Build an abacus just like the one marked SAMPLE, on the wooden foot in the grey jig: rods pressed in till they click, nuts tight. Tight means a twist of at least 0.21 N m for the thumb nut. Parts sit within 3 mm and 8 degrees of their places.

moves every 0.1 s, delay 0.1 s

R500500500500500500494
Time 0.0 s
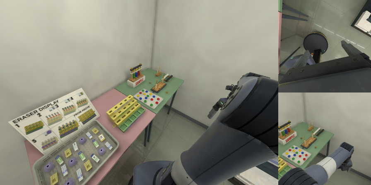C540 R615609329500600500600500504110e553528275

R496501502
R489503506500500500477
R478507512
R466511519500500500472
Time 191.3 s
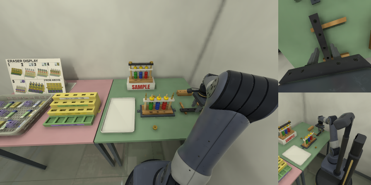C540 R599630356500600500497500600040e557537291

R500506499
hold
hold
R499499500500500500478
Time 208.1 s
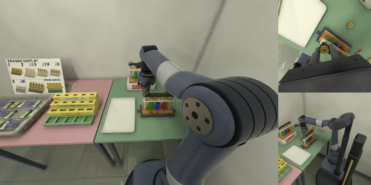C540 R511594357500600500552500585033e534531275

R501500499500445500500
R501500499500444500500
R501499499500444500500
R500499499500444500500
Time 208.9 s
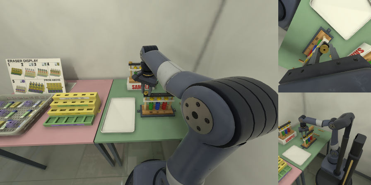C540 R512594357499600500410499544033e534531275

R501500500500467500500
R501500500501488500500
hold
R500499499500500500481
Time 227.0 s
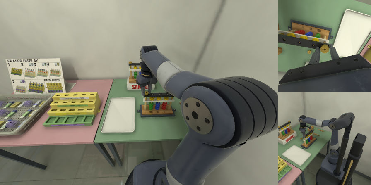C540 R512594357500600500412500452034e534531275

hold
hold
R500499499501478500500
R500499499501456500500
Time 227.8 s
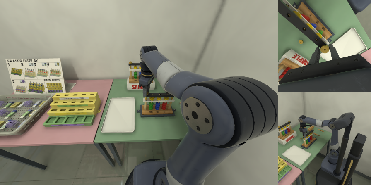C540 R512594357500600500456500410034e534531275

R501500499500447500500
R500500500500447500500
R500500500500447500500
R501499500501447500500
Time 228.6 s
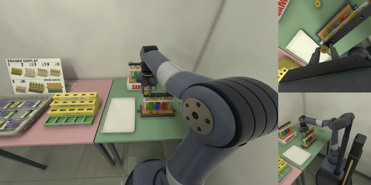C540 R512594357500600500594500467034e534531275

R501500499500447500500
R501499500500448500500
R501499500500447500500
R500500500501447500500
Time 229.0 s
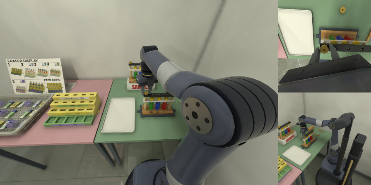C540 R512594357500600500594500535034e534531275

R500500499501447500500
R501499499500446500500
R501499500500447500500
R501500500500447500500
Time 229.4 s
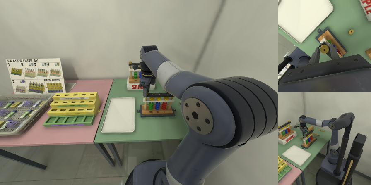C540 R512594357500600500531500595034e534531275

R501500499500447500500
R500499499500447500500
R500499500501447500500
R501499500501447500500
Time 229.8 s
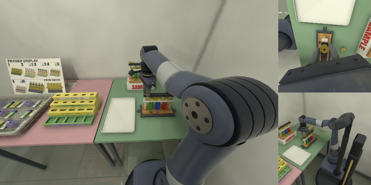C540 R512594357500600500454500589034e534531275

R501499500500447500500
R501500500500450500500
R500500500500469501500
R500499499500489501500
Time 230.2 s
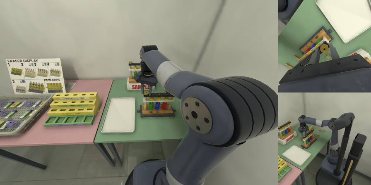C540 R512594357500600500405500530034e534531275

hold
R501500499500500500480
hold
hold
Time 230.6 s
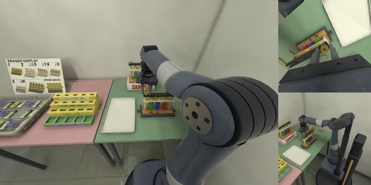C540 R511594357499600500402499521028e534531275

hold
hold
hold
R501500500500523500500
R501500500500546500500
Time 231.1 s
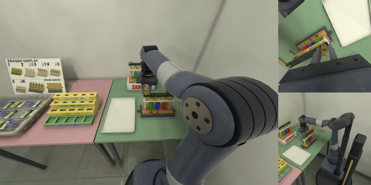C540 R512594357499600500403499525026e534531275

R501500500500555499500
R501500500500554500500
R501500500499555500500
R500499500499555500500
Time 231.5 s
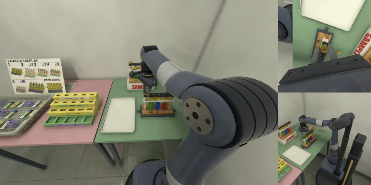C540 R512594357500600500451499587026e534531275

R500500500499555500500
R500500500500555500500
R500500500500555500500
R501500500500555500500
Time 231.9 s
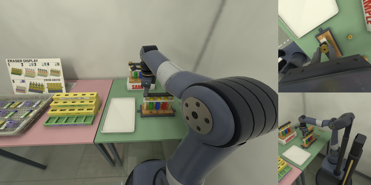C540 R512594357500600500531500595026e534531275

R501500500500555501500
R501500500500555501500
R501500500500555500500
R501500500499555500500
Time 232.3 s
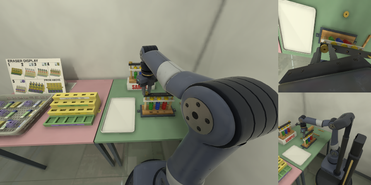C540 R512594357500600500591500542026e534531275

R501500500500555501500
R501500500500555501500
R501499500500555501500
R501499500500555501500
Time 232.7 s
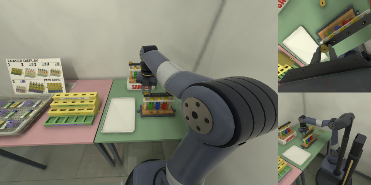C540 R512594357500600500592500462026e534531275

R501499500500555500500
R501500500500555500500
R501499500500556500500
R502499500500556500500
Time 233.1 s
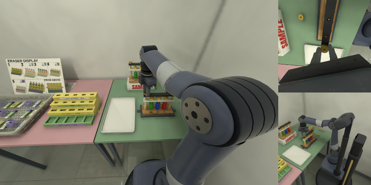C540 R511594357500600500534500406026e534531275

R502499500500555500500
R502499500500552500500
R501499500500533500500
hold
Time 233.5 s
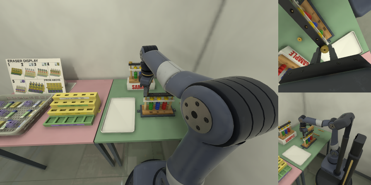C540 R512594357500600500461500408027e534531275

R500499500501503500500
hold
hold
R501499500500520500500
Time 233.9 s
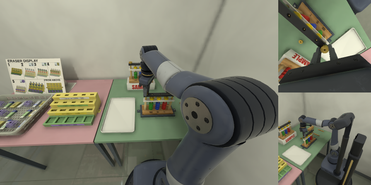C540 R512594357500600500456500410027e534531275

R501499500500536500500
R501499500500528500500
hold
hold
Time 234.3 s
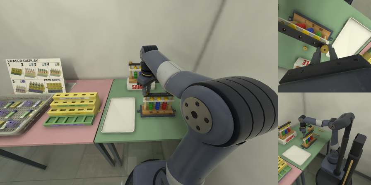C540 R512594357500600500429500430027e534531275

hold
hold
R501500500500501500513
hold
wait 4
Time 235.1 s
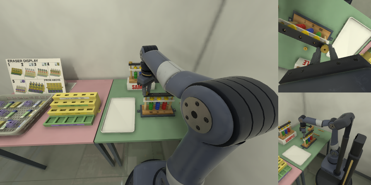C540 R512594357500600500428500430033e534531275

hold
R500499499
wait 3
R501492500
R501484500
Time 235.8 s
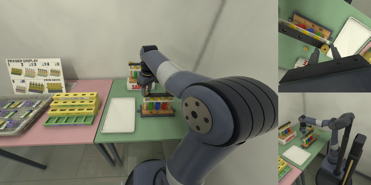C540 R512594357500600500428500431040e534531275

R503480503500498500500
R505480507500495500500
R506486510500489500500
R507494512500484500500
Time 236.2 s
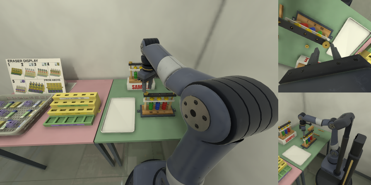C540 R513586359500600500430500428040e533531277

R509500515500482500500
R510504516500481500500
R510508517500481500500
R510510517501481500500
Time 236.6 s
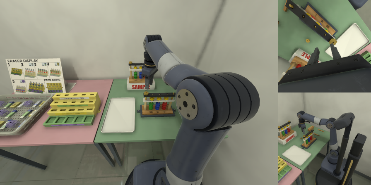C540 R516585365500600500451500413040e533532282

R509511515501481500500
R508511512500481500500
R507511510500481500500
R506511509500481501500
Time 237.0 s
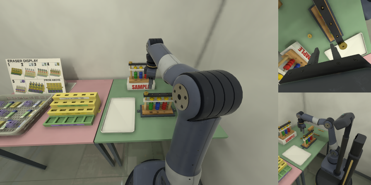C541 R519590370500600500479500402040e533534286

R505511509500481500500
R506512509501481500500
R506513509501481500500
R506514509500481500500
